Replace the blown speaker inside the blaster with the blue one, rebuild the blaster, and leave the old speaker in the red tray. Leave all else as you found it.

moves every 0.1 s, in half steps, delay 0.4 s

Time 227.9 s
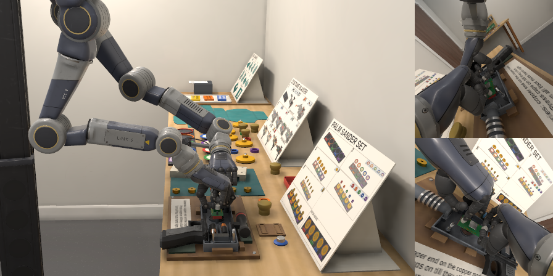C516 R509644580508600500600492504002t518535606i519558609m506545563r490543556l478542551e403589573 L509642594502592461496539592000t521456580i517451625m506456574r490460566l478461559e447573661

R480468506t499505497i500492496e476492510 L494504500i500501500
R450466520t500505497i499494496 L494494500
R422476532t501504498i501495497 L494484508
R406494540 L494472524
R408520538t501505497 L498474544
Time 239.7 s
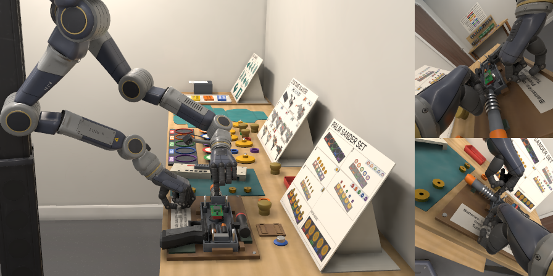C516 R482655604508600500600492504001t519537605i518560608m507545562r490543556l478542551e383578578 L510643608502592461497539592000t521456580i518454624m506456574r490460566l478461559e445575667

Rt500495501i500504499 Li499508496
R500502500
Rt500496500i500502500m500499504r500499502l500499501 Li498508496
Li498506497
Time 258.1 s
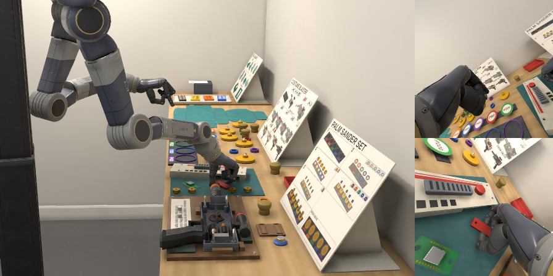C516 R515657658500600500579500561015t518526607i518566608m507544564r490543556l478542550e451589578 L470600715564577502423564497000t521456580i517453624m506456574r490460566l478461559e377588651

Ri500499500r500500502
Ri500497500r500500502l500500502
Rm500500501r500500502
Rr500500502
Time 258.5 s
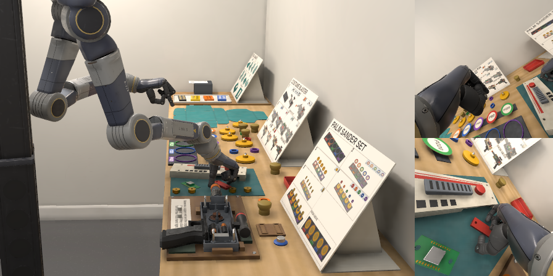C516 R515658658500600500579500561024t517521606i516576607m507543571r490541561l478540556e451589578 L470600715564577502423564497000t521456580i517453624m506456574r490460566l478461559e377588651

Rr500500502l501500501
Rr500500502l501500501
R498490500
R498480500l500499501
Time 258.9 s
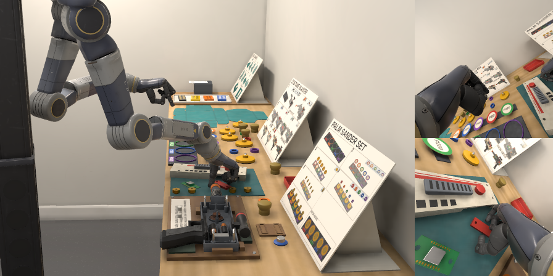C516 R515658658500600500579500561022t517521606i517573607m506543574r490541564l478540558e451589578 L470599715564577502423564497000t521456580i517453624m506456574r490460566l478461559e377588651

R500468498
R500456498
R498438498e504500490
R498428498
R500442498
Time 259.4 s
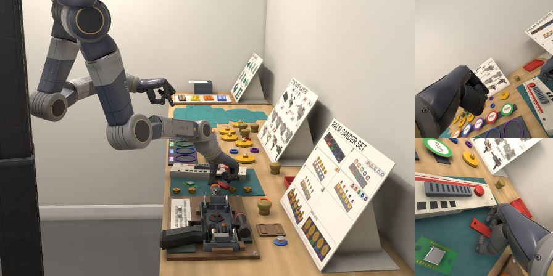C516 R515655658501600500579500561022t517521606i517573607m506543574r490541565l479539559e451589577 L470600715564577502423564497000t521456580i517453624m506456574r490460566l478461559e377588651

R498462500
R498482500
hold
hold
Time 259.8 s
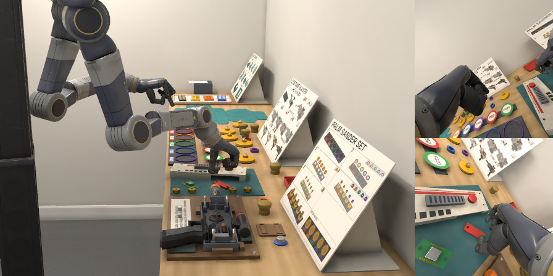C516 R515641658501600500579499561022t517521606i517573607m506543574r490541566l478539559e451590576 L470600714564577502423564497000t521456580i517453624m506456574r490460566l478461559e377588651

Rt500500502i500501503m500500501
R498498498t501495509i500507511m500501512
Rt503484517i501520517m499513534
Rt500473516i505528514m499544548
Rt499474509i507523506m500558539
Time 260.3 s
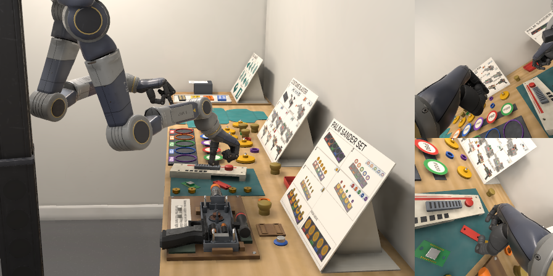C516 R515638658500600500579500561022t517521606i517573607m506543574r490541566l478539559e451589576 L470600715564577502423564497000t521456580i517453624m506456574r490460566l478461559e377588651

Rt497483501i503511500m501549518
Rt498492498i503504499m501527502
hold
hold
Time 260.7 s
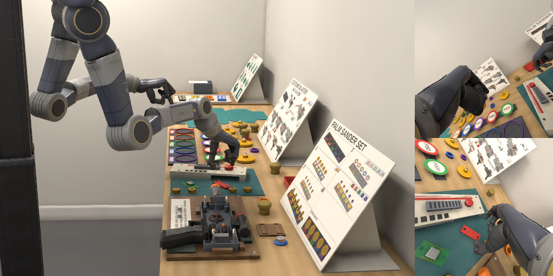C516 R515638658500600500579500561080t517496625i520602625m505579623r490541566l478539559e451589576 L470600715564577502423564497000t521456580i517453624m506456574r490460566l478461559e377588651

R498484486500502500500t499508501i501496501m501496499
R496470470500506500500t499517502i501488501m500489500
R494472438502514500500t500517501i500488501m500488500
R490486408500520500500t500513500i500489500m500487500
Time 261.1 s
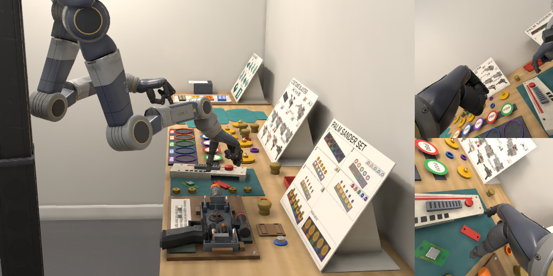C516 R515638658500600500579500561096t516489623i523606624m506605626r490541566l478539559e451589576 L470600715564577502423564497000t521456580i517453624m506456574r490460566l478461559e377588651

R488494392500524500500t500511500i500489500m500488500
R488498388500526500500t500515500i500489500m500488500
R490500386498530500500t500516500i500489500m500488500
R490500386498532500500i500489500m500488500
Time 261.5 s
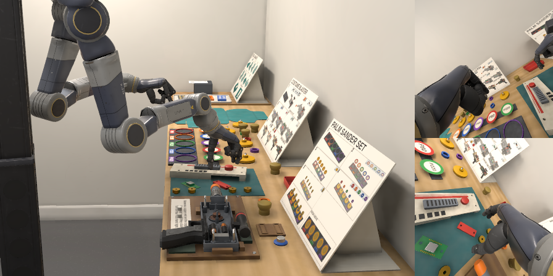C516 R514633645500600500585500553072t515506624i524593626m506593625r490541566l478539559e442592571 L470600715564577502423564497000t521456580i517453624m506456574r490460566l478461559e377588651

R490500388498532500500t500502500i500488500m500488500
R490500388500530500500t500501500i500493500m500495500
R490500388500528500500t500502500i500494500m500495500
R488504392498526500500t500503499i500498499m500499499
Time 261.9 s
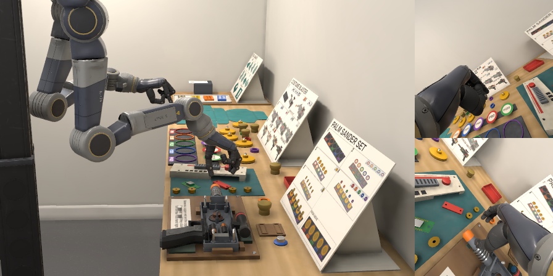C516 R512633621501600500594499533041t515522624i524579626m506578625r490541566l478539559e422593569 L470599714564577502423564497000t521456580i517453624m506456574r490460566l478461559e377588651

R490516410498520500500t500502500i500497500m500497500
R492526432500514500500t500502500i500498500
R496530460500508500500t500506499i500496500m500497500r500500498l501500498
R498526486498504500500t500499500i500499500m500499500r500500501l501500500
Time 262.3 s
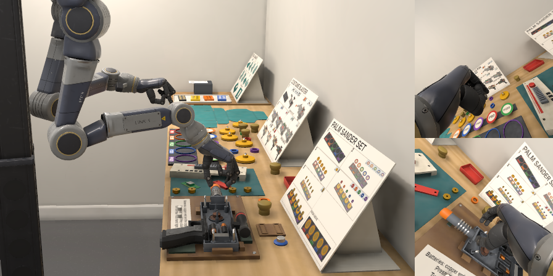C516 R510634597500600500599500512031t515524624i524570626m506570625r490541566l478539559e409591571 L470600714564577502423564497000t521456580i517453624m506456574r490460566l478461559e377588651

R498514496498502500500t500499500i500501500
Rm500501500l500500501
hold
Rt500499500
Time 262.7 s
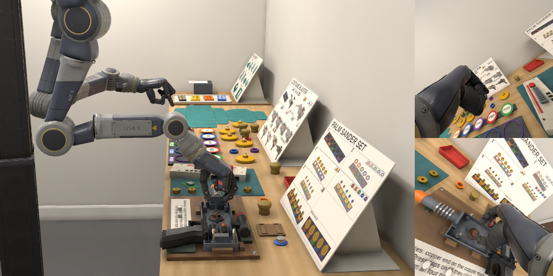C516 R509639587500600500600500505025t515528624i524567625m506568625r490541565l479539558e406590573 L470599714564577502423564497000t521456580i517453624m506456574r490460566l478461559e377588651

hold
hold
hold
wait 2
R500510500
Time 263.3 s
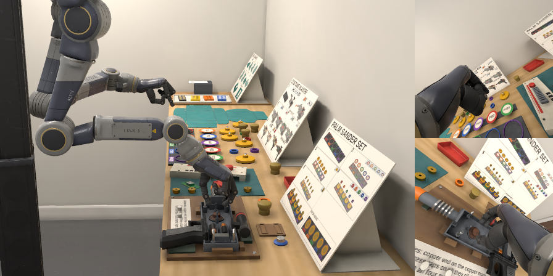C516 R509640587500600500600500504029t515525624i524569625m506569625r490541566l479539559e406590573 L470600714564577502423564497000t521456580i517453624m506456574r490460566l478461559e377588651

R500522500
R498528498
R498526498
R498520500
R500514500
R500510500
